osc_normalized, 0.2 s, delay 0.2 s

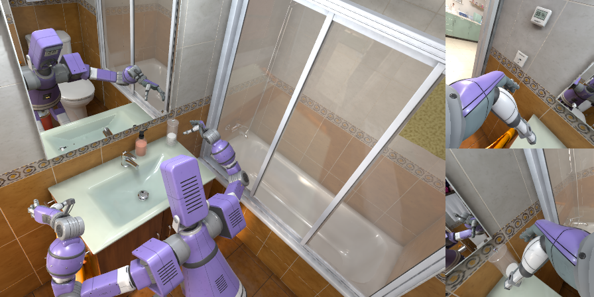R 631 -443 1103, 76 37 -54, 46 -89 3, 96, tips 15 -8 124, 21 102 125, 4 103 125, -12 103 122. L 508 368 1175, 70 -49 -52, -56 -83 2, 96, tips 15 12 123, 21 -106 124, 4 -106 125, -13 -107 122. Camera -294 523 2209, 41 -62 -67, -70 -69 20

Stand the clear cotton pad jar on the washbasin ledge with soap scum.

[0.064, -0.013, -0.019, -0.009, 0.071, -0.041, -0.99, 0.000, 0.000, 0.000, 0.000, 0.000, 0.000, 0.000, 0.000, 0.000, 0.000, 0.000, 0.000, -0.019, 0.109, -0.027, 0.030, 0.030, 0.025, -1.00, 0.000, 0.000, 0.000, 0.000, 0.000, 0.000, 0.000, 0.000, 0.000, 0.000, 0.000, 0.000]
